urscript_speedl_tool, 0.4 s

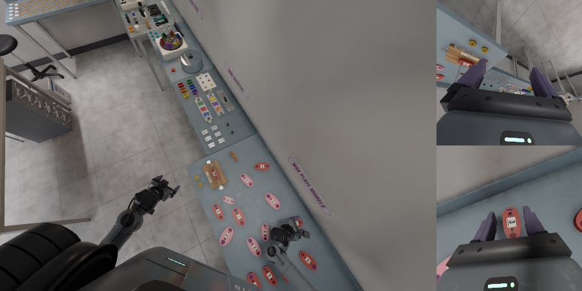R 449 946 -100, 76 62 19, 23 0 -97, 58. L -254 801 103, 9 90 43, -86 -15 48, 94. Base. Camera 984, 0 93 36, 100 0 0

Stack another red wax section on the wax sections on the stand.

speedl(in_tool([-0.039, 0.002, 0.029, 0.00, 0.01, 0.00]), a=5) # right
rq_move(207) # right
speedl(in_tool([0.000, 0.000, 0.000, 0.00, 0.00, 0.00]), a=5) # left
rq_move(0) # left
set_base([0.000, 0.000, 0.000])
